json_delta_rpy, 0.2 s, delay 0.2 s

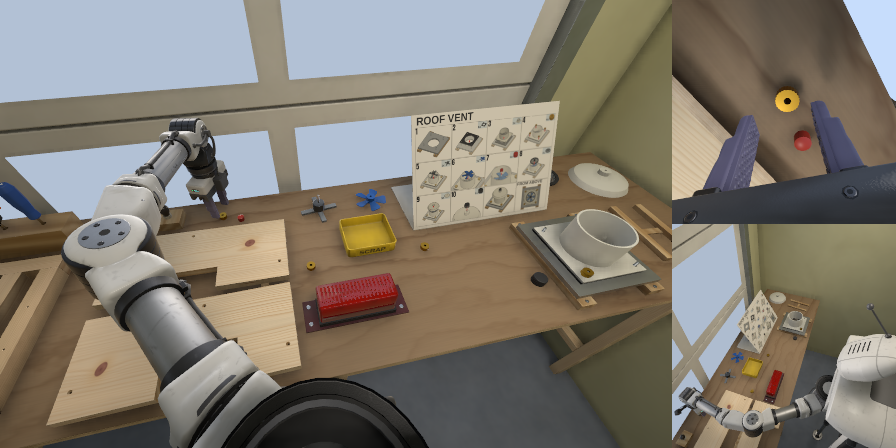R 859 262 50, 0 -1 -100, 96 -27 0, 44. Base. Camera 250 -7 605, 68 -6 -73, -9 -100 0

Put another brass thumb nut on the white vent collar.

{}
